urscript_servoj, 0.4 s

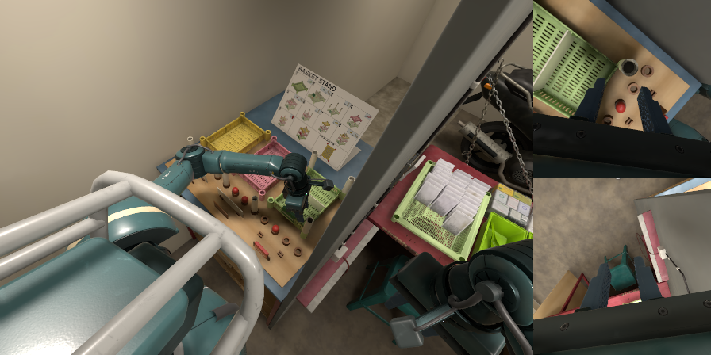R joints 132 41 -93 104 -52 106 -113, 359 -162 471, 0 0 -100, 0 100 0, 32. L joints 58 41 -56 104 -110 89 -3, 486 148 178, 15 -24 -96, -83 -55 0, 44. Torso joints 467. Base. Camera 140 -69 897, 37 44 -82, 81 -59 5
servoj([2.3020, 0.7205, -1.6213, 1.8107, -0.9153, 1.8470, -1.9713]) # right
rq_move(182) # right
servoj([1.0096, 0.7124, -0.9774, 1.8140, -1.9180, 1.5613, -0.0599]) # left
rq_move(153) # left
set_torso([0.467])
set_base([0.000, 0.000, 0.0000])

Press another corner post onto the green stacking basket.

servoj([2.3026, 0.7198, -1.6209, 1.8113, -0.9148, 1.8470, -1.9702]) # right
servoj([0.8712, 1.0151, -0.8892, 1.9106, -1.7254, 1.4472, -0.4743]) # left
